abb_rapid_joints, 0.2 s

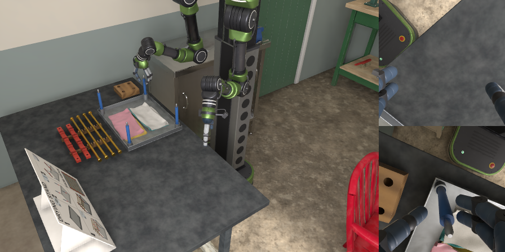R joints 2 -19 137 -32 -97 -129, 339 -277 930, -3 6 -100, -46 88 6, 36, tips 0 -27 145, 12 26 147, -12 26 146. L joints 24 -13 137 -13 -86 -163, 369 375 962, 1 0 -100, 71 70 0, 113, tips 0 66 146, 12 -64 146, -12 -64 147. Torso joints 654. Base. Camera 1122 1303 1918, -46 -65 -61, -82 58 0
T_ROB_R: MoveAbsJ [1.5,-19.1,137.3,-31.6,-97.4,-129.1], vmax, fine, tool0;
T_ROB_R: g_MoveTo 35.7;
T_ROB_R: Set_thumb [0.0,-27.0,145.2];
T_ROB_R: Set_index [11.5,25.9,146.7];
T_ROB_R: Set_middle [-11.5,25.8,146.3];
T_ROB_L: MoveAbsJ [23.9,-12.5,137.2,-13.0,-86.5,-162.7], vmax, fine, tool0;
T_ROB_L: g_MoveTo 112.6;
T_ROB_L: Set_thumb [0.0,65.7,145.7];
T_ROB_L: Set_index [11.5,-64.0,146.4];
T_ROB_L: Set_middle [-11.5,-64.0,146.8];
Set_torso [653.8];
Set_base [0.0,0.0,0.0];

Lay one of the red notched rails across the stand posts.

T_ROB_R: MoveAbsJ [1.6,-17.9,139.3,-31.8,-100.2,-131.0], vmax, fine, tool0;
T_ROB_R: g_MoveTo 36.3;
T_ROB_R: Set_thumb [0.0,-27.0,145.1];
T_ROB_R: Set_index [11.5,26.0,146.7];
T_ROB_R: Set_middle [-11.5,25.9,146.3];
T_ROB_L: Set_thumb [0.0,64.7,145.8];
T_ROB_L: Set_index [11.5,-64.1,146.3];
T_ROB_L: Set_middle [-11.5,-64.5,146.7];
Set_base [-0.1,0.1,0.0];
